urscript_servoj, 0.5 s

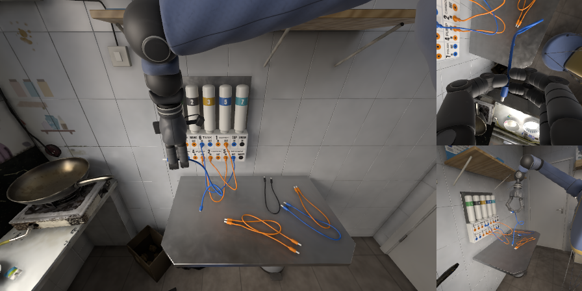R joints 131 6 -96 116 -71 23 2, 553 190 459, 19 6 -98, -91 -35 -20, 0, tips 0 -14 159, 15 9 160, -15 9 160. Torso joints 713. Base. Head 7 31. Camera 145 10 772, 85 11 -51, 13 -99 0
servoj([2.2790, 0.0990, -1.6812, 2.0164, -1.2341, 0.4093, 0.0410])
rq_move(254)
set_thumb([0.000, -0.014, 0.159])
set_index([0.015, 0.009, 0.160])
set_middle([-0.015, 0.009, 0.160])
set_torso([0.713])
set_base([0.000, 0.000, 0.0000])
set_head([0.1303, 0.5368])

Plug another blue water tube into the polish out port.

servoj([2.3900, 0.2192, -1.7028, 2.1647, -1.2265, 0.4123, -0.6294])
rq_move(255)
set_thumb([0.000, -0.009, 0.157])
set_index([0.015, 0.006, 0.159])
set_middle([-0.015, 0.006, 0.158])
set_base([0.000, 0.000, -0.0002])
set_head([0.1290, 0.5379])
